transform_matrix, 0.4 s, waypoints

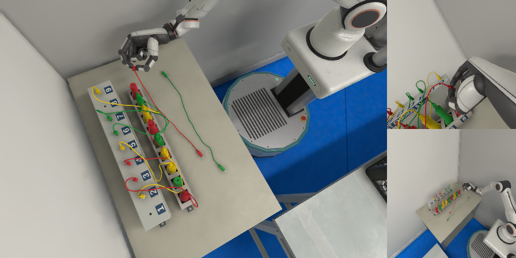R 796 -221 160, 66 67 -35, 73 -67 10, 0, tips 24 53 154, 26 80 156, 9 64 89, -15 61 79, -31 60 72. Base. Camera 849 273 891, -20 -25 -95, -89 45 7
matrix: 0.169 0.733 0.659 0.796 0.323 -0.673 0.666 -0.221 0.931 0.101 -0.350 0.160; gripper: 0.000; thumb: 0.024 0.053 0.154; index: 0.026 0.080 0.156; middle: 0.009 0.064 0.089; ring: -0.015 0.061 0.079; little: -0.031 0.060 0.072
base: 0.000 0.000 0.000

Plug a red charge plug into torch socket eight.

matrix: 0.149 0.748 0.646 0.824 0.183 -0.663 0.726 -0.183 0.972 0.010 -0.236 0.148; thumb: 0.029 0.074 0.143; index: 0.030 0.060 0.144; middle: 0.009 0.063 0.090; little: -0.030 0.058 0.073
base: 0.000 0.000 -0.001
